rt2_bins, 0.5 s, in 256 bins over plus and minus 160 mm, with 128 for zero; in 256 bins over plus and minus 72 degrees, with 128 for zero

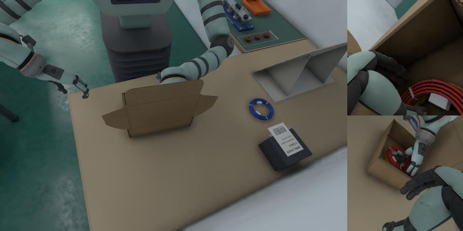R 426 -252 156, 0 0 -100, 34 94 0, 48, tips 13 9 104, 18 70 105, 4 70 105. L 496 -43 31, 0 0 -100, -34 94 0, 48, tips 13 -9 104, 18 -70 106, 3 -70 106. Base. Camera 819 -87 628, -46 22 -86, 26 96 10

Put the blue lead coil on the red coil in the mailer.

0 128 128 128 128 128 128 103 128 128 128 128 128 128 128 128 128 117 155 198 127 129 135 101 128 128 128 128 128 128 128 128 128 128 128 128
